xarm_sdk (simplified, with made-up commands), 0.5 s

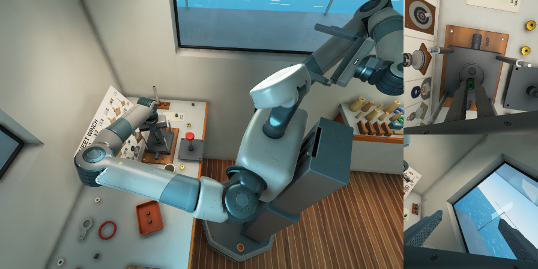R 55 -267 1406, 95 -30 -8, -17 -72 67, 128. L 557 25 904, 0 0 -100, -78 -62 0, 16. Base. Camera 86 430 1783, 26 -50 -82, -89 -45 0
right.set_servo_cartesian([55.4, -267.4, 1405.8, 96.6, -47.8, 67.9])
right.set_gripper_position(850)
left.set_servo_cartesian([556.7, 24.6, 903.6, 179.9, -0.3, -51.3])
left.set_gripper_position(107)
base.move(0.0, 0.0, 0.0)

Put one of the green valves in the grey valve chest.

right.set_servo_cartesian([55.5, -267.1, 1405.8, 96.6, -47.7, 67.9])
left.set_servo_cartesian([556.9, 24.5, 892.4, 179.8, -0.2, -68.1])
left.set_gripper_position(1)
base.move(0.0, -0.1, 0.0)
